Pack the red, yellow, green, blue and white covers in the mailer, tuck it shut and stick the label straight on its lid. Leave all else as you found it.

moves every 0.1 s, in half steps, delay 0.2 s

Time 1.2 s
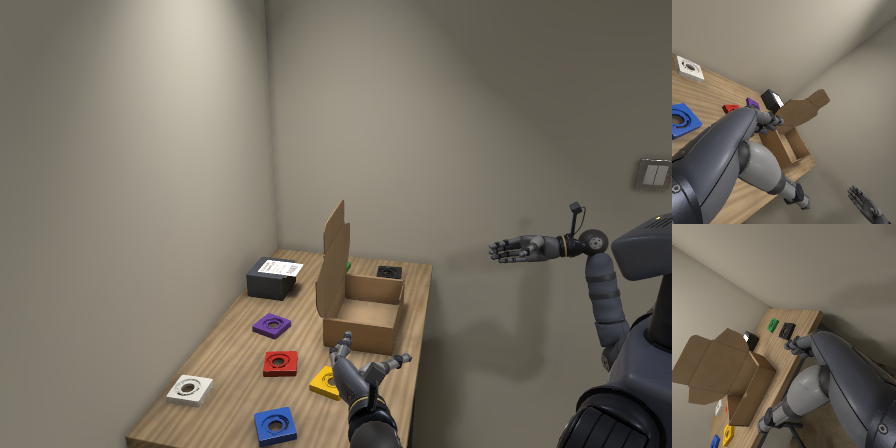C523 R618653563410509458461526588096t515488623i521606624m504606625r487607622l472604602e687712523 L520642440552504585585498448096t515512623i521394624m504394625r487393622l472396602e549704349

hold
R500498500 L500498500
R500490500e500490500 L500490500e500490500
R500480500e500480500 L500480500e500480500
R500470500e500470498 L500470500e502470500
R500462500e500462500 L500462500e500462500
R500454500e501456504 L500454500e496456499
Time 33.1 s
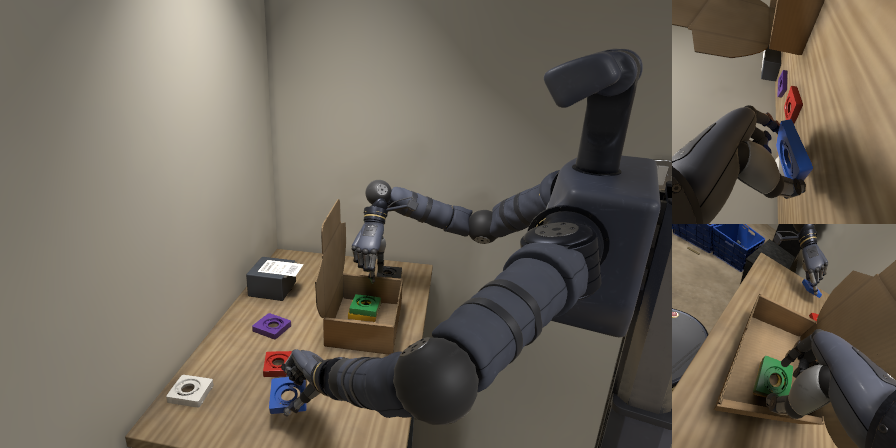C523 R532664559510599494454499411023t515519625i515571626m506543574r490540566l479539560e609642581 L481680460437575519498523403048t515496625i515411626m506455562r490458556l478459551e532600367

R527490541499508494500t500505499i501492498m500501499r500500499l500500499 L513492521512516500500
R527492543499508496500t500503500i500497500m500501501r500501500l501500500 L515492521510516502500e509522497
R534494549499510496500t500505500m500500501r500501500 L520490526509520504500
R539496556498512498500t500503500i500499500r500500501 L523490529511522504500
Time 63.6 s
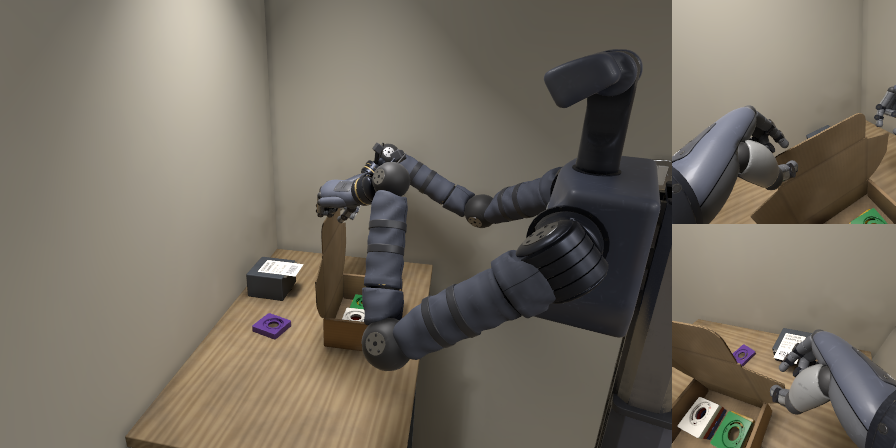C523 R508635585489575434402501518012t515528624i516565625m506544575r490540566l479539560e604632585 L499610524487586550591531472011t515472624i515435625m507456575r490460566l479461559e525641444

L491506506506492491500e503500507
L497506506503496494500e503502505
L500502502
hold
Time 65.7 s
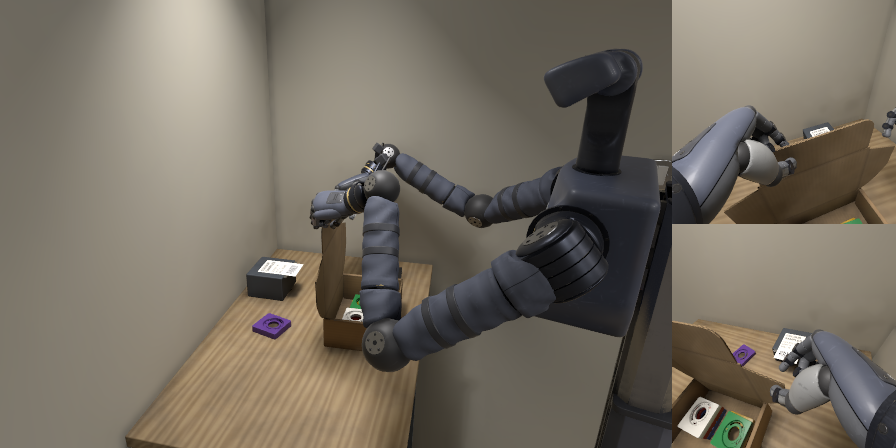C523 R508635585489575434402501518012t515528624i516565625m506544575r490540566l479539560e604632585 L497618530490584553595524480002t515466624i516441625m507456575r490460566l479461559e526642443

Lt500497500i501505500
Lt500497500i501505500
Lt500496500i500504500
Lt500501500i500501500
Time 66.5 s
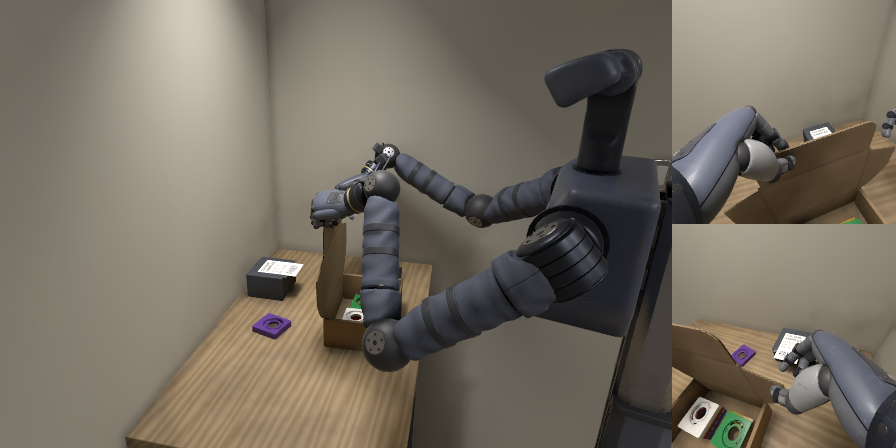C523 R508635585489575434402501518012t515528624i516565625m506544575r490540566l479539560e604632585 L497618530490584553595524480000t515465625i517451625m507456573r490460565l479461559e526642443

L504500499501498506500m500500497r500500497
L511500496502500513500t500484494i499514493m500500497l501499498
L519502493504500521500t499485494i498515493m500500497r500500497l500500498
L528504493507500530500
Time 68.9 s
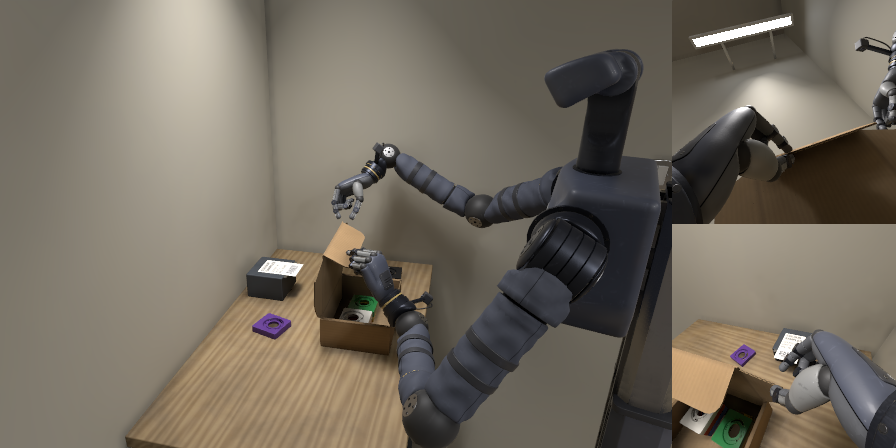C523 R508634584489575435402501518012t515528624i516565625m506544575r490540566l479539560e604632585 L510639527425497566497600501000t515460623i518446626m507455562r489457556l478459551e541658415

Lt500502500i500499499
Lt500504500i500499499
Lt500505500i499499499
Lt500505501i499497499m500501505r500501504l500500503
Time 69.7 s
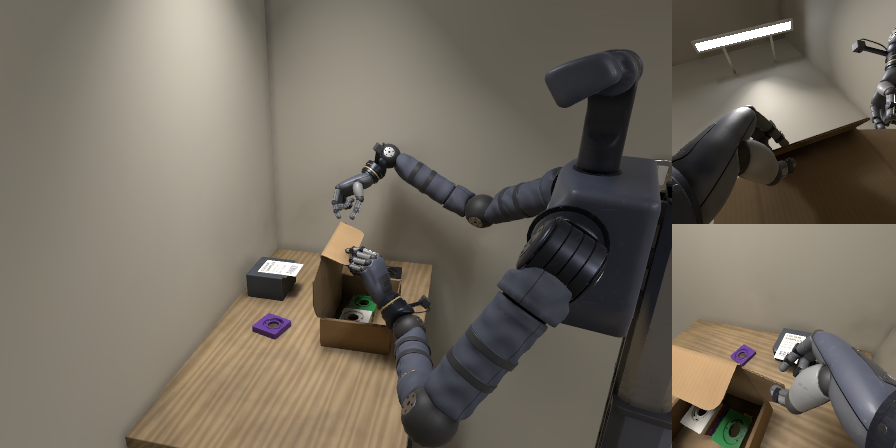C523 R508634585489575434402501518012t515528624i516565625m506544575r490540566l479539560e604632586 L510640527425497566497600501007t514467624i515434626m507456567r490459561l478460555e541658415

Li500505499m499500502r500500502l500500502
Lr500500502
Li501507499m500500502r500500503
Lm500500502r500501503l501500501
L500502498i501508499m500500502
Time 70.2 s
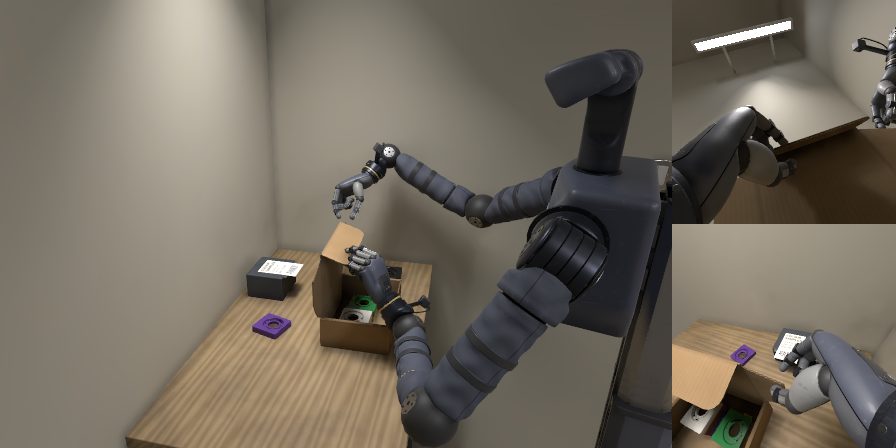C523 R508634585489575434402501518012t515528624i516565625m506544575r490540566l479539560e604632586 L510640527425497566497600501008t515468624i515434625m506457571r490459565l478461559e541658415

L513502496i501508499m500500502r501501502
L532502492t500503500i500505499
L552498483499498494500r501500500
L561492474500494488500i500502499r500500499
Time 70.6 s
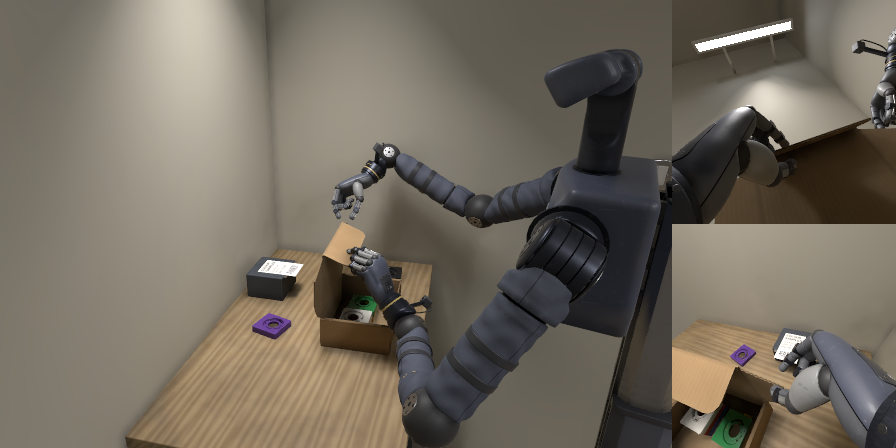C523 R508635585489575434402501518012t515528624i516565625m506544575r490540566l479539560e604632586 L513640526425497566497600501007t515469624i515437626m506457573r491460568l479461560e542659415

L547482466502490478500i500502499
L521472461501486470500i500501499
L499470459500484465500i500500499
L491470462498484465500i500497500
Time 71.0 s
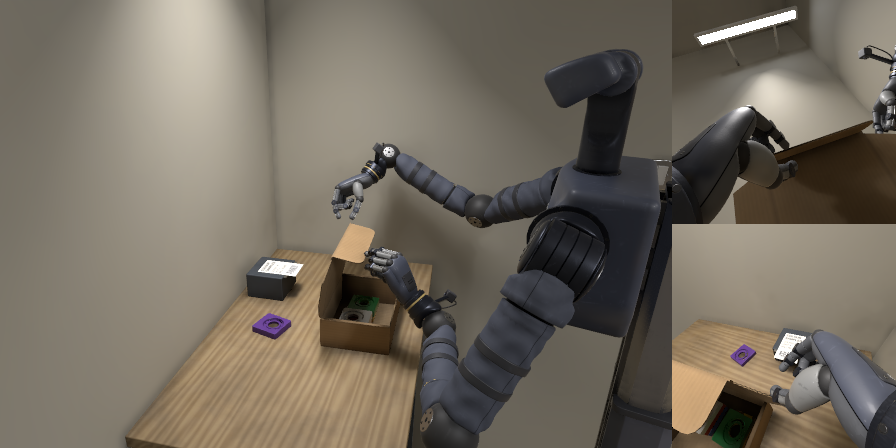C523 R508634585489575434402501518012t515528624i516565625m506544575r490540566l479539560e604632585 L522637519421509561513599501009t515471624i515439625m506457574r491460567l479461560e551663410

L486472465498484467500i499496501e522510504
L481474468496482467500e516510515
L475478471496482465500
L470480474496484465500
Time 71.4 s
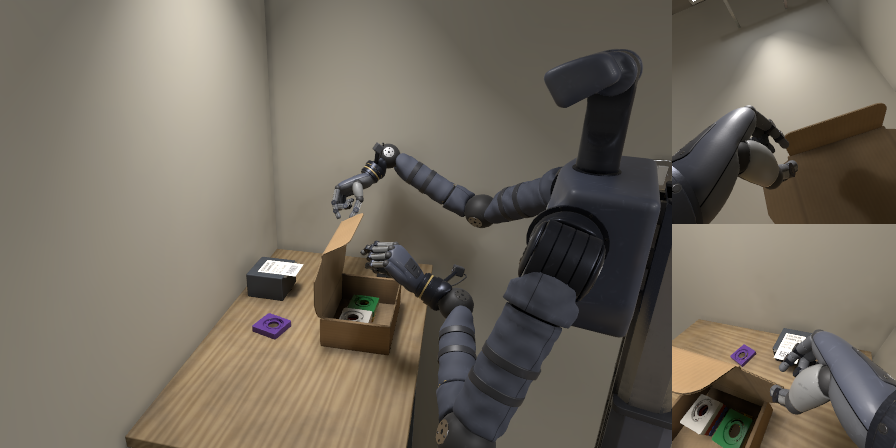C523 R508634584489575434402501518012t515528624i516565625m506544575r490540566l479539560e604632585 L519632511419531550537593503010t515471624i515435625m506457574r491460567l479461560e556665411

L465484478496486465500
L461488481498488465500
L458492482498490463500
L456494484501494462500e479494537
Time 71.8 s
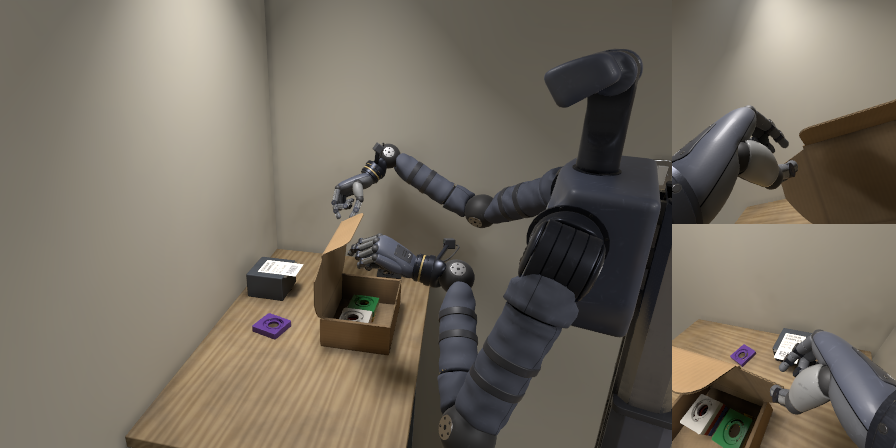C523 R508634585489575434402501518012t515528624i516565625m506544575r490540566l479539560e604632585 L512630506426553541560580506010t515471624i515435625m506457574r491460567l479461560e558667418

L455498488503500462500
L457500490503506462500
L459502489505510462500
L461504489504512464500
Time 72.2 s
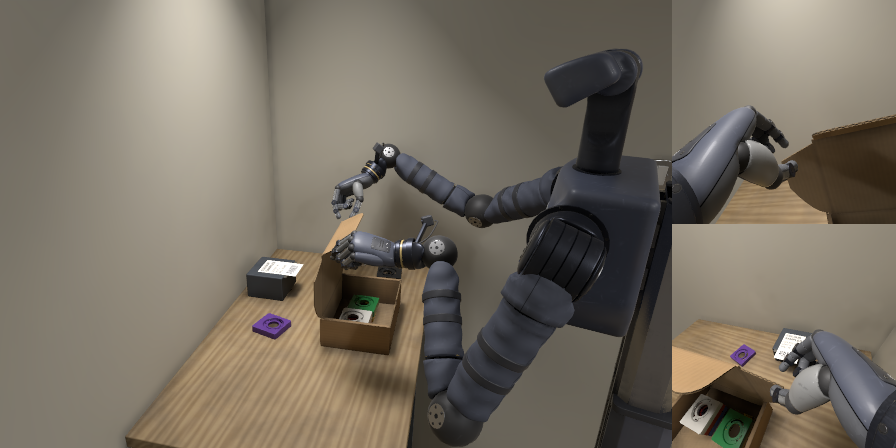C523 R508635585489575434402501518012t515528624i516565625m506544575r490540566l479539560e604632585 L503630503444572542581559507010t515471624i515435625m506457574r491460567l479461560e553665425

L463504489506514467500
L465504490508516467500
L467506490510518467500
L472504489510518467500
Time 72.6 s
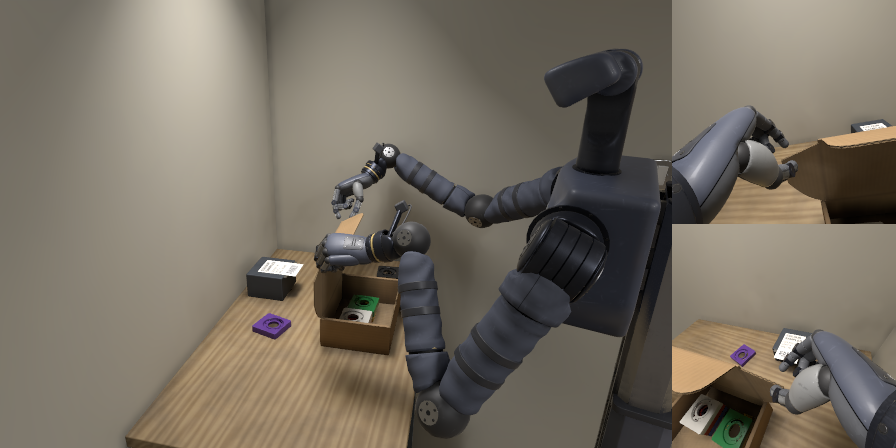C523 R508635585489575434402501518012t515528624i516565625m506544575r490540566l479539560e604632585 L496631501469581550593536500010t515471624i515435625m506457574r491460567l479461560e548663426

L474506489512520468500
L475506489512520470500
L479506490513520472500
L485508493513518474500
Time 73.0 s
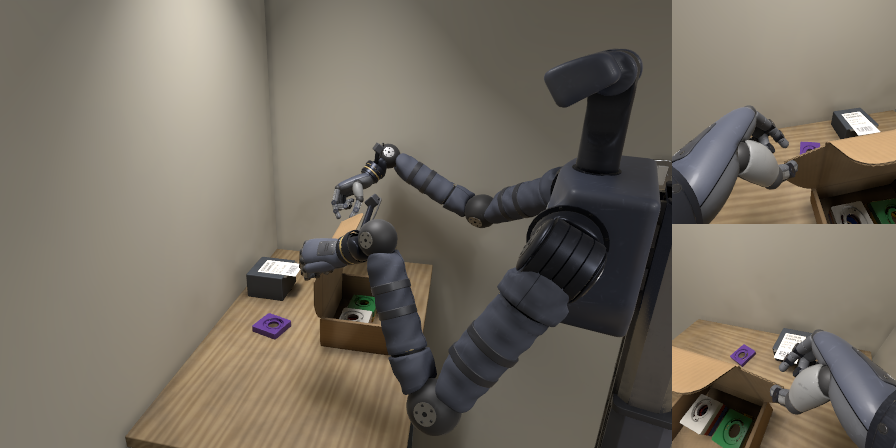C523 R508635585489575434402501518012t515528624i516565625m506544575r490540566l479539560e604632585 L491633499497580559598513488010t515471624i515435625m506457574r491460567l479461560e544660425

L490510498509514481500
L494508501506510489500
L498504502
hold
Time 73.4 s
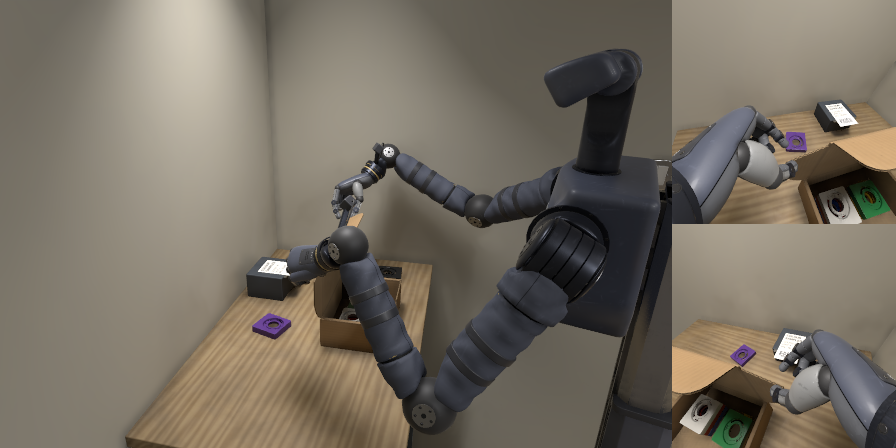C523 R508635585489575434402501518012t515528624i516565625m506544575r490540566l479539560e604632585 L489634498515575564597500477010t515471624i515435625m506457574r491460567l479461560e543660424

L502500500502500500500
hold
hold
R501508492500502502500 L505508507
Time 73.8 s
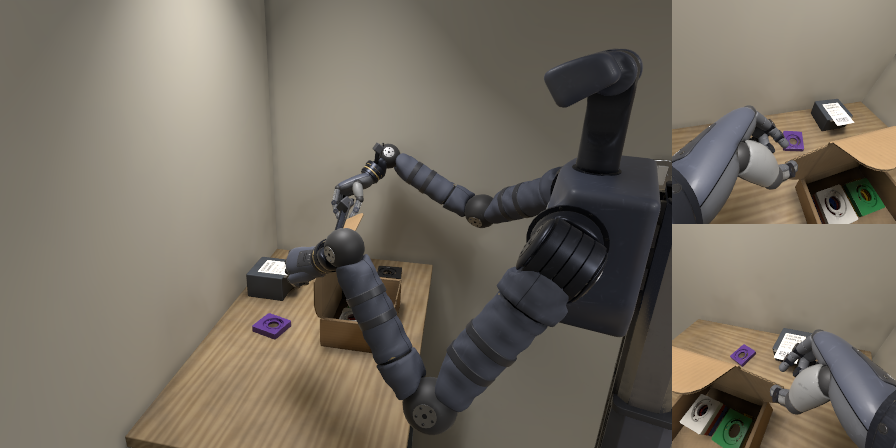C523 R508635585489575434402501518012t515528624i516565625m506544575r490540566l479539560e604632585 L489634499516574565597500477010t515471624i515435625m506457574r491460567l479461560e543660424

R503516484500504502500 L507518516
R502524478500504502500 L511526520500498502500
R501528474500502502500 L510528522
R498526475 L508524522
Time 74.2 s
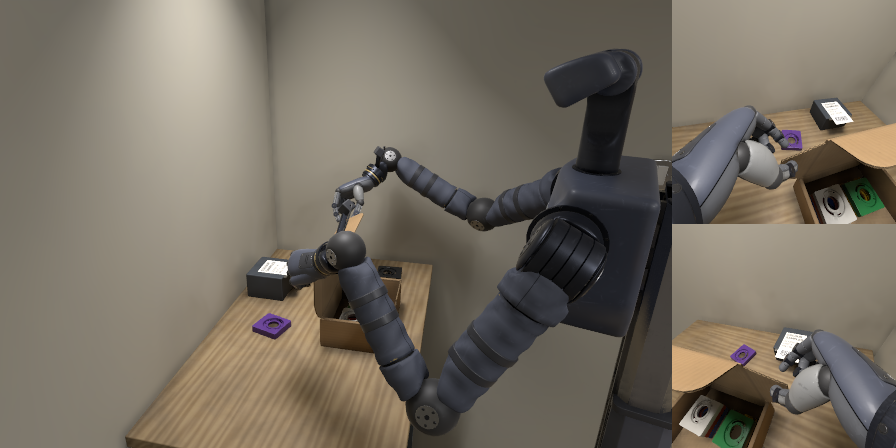C523 R508638582487575435402500520012t515528624i516565625m506544575r490540566l479539560e606636584 L490638501515574565597500477010t515471624i515435625m506457574r491460567l479461560e546661425

R495520481 L505520517
R496510489 L502510511
hold
R502500500
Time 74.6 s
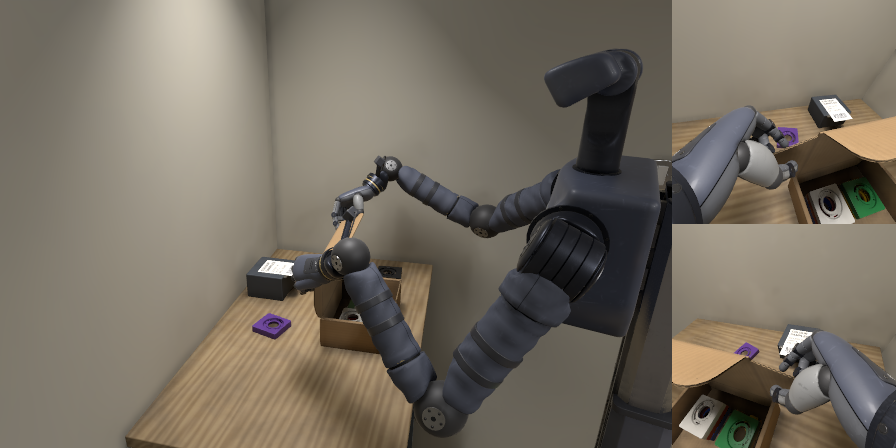C523 R507642578486574435402500520012t515528624i516565625m506543575r490540566l479539560e607639582 L491642505515574565597501478010t515471624i515435625m506457574r491460567l479461560e548663426

Rt500503500i500497500 L500500498t500496500i500504500
Ri500496500 Lt500495500
Rt500503500i500496500 Li501505500
Rt500503500i500496500 Lt500496500i501505500
Ri500496500 Lt500496500i501505500
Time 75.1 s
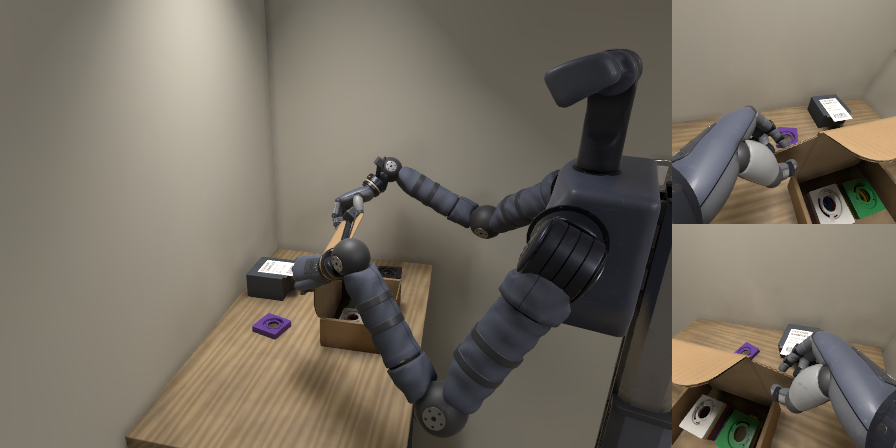C523 R508642578486574435402500520008t515530624i516562625m506543575r490540566l479539560e607639582 L491642505515574565597501478005t515468624i515438625m507457574r491460567l479461560e548663426

Rt500503500i500495500 Li500505500
Rt500503500i501495500 Lt500496500i500505500
Rt500503500i501495500 Lt500496500i500505500
Rt500503500i501495500 Lt500496500i501505500
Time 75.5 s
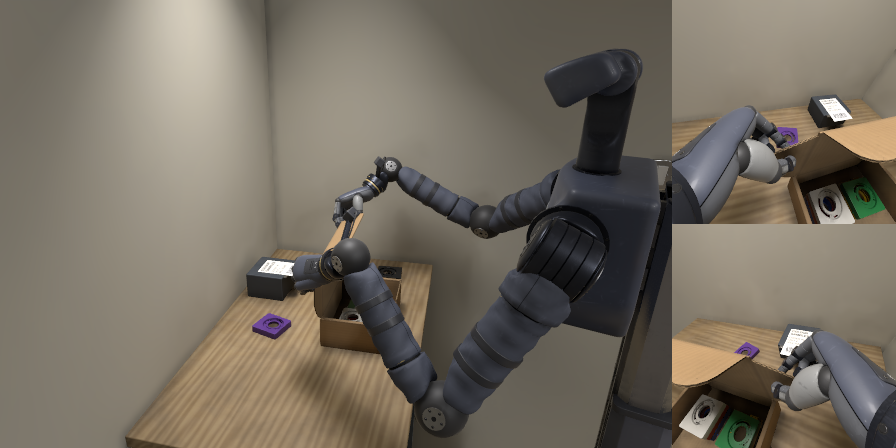C523 R508642578486574435402500520002t515534624i516557626m506543575r490540566l479539560e607639582 L491642505514574565597501478000t515463624i516444626m506457574r491460567l479461560e548663426

R500500500t499503501i500496500 Lt500499499i500502499r499499499
Rt500503501 Lt500495498i501506497r499499498l500500499
Rt500501500 Lt501490496i502509496m500500497r500500497l500500497
Rt501505498i501494498m500500499r500500499l500500499 Lt501486495i501509496r500500497
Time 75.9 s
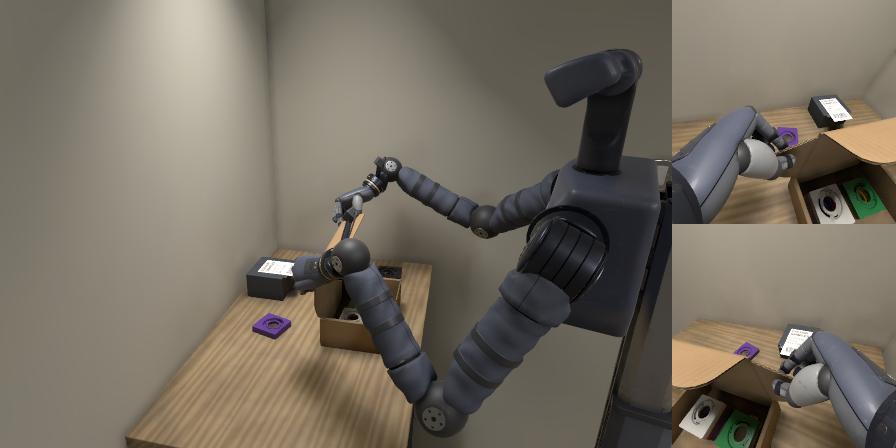C523 R508642578486574435402500520000t515536625i516553626m506543575r490540566l479539560e607639582 L491642505514574565597501478000t515463625i516448626m506457574r490460566l479461559e548663426

Rt501509496i502490496m500500497r500500497l500500497 Li501507497m500500497r500500497l501500497
R500500500500502502500t501511496i502488496 Lt501488496m500500497r500500497
R504500499500504502500t501511496m500500497r500500497l501500497 L504500501500496500500i501507497m500500497r500500497l501499498
R509500497500510500500t501511496m500500497r500500497 L508500499500490500500
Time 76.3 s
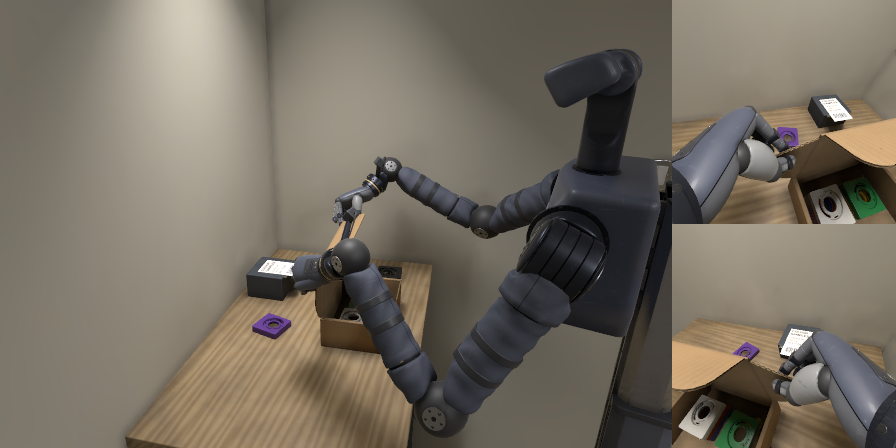C523 R507642578486574435402500520000t515537624i517551625m506544573r490540564l479539558e607639582 L491642505514574565597501478000t515463624i517450625m506457570r490460562l479461556e548663426

R513500494498518500500m500500497r500500497l501501498 L514500501502484500500i501506497m500500497r500500497l500500498
R518502493498524502500m500500497r500500497l500500498 L518502501502478500500e524514504
R520502489498528502500e543526500 L524502502502472498500t502487496i501506497m500500497r500499497l500500498e520512500
R521502485496530501500m500500497r500501497l500500498 L528502505504468499500e517508495
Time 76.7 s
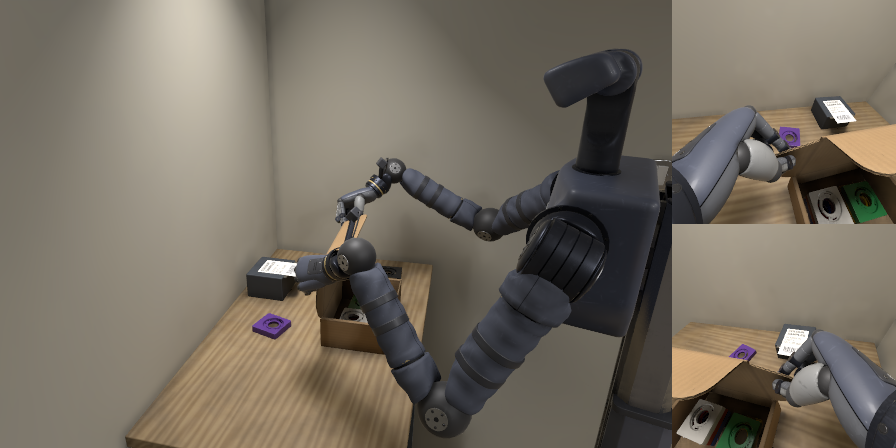C523 R509642577479574436405499530000t514538624i517550625m506544569r490540561l479540555e613643582 L493642505508574567599501487000t514463624i517450625m506457567r490460559l479460554e552665427

R520502479496532501500 L527502509504468501500t503488496i501506497m500499498l500499499e513506496
R517502475496532501500t504510497m500500497l500501498 L526502513504468501500e508504503
R513504472496532501500t506509498m500500497r500501498 L525502517504468499500t506488497i501507497m500499498r500499499l500499499e504502511
R512504470496532501500 L525502521504468499500e501500518
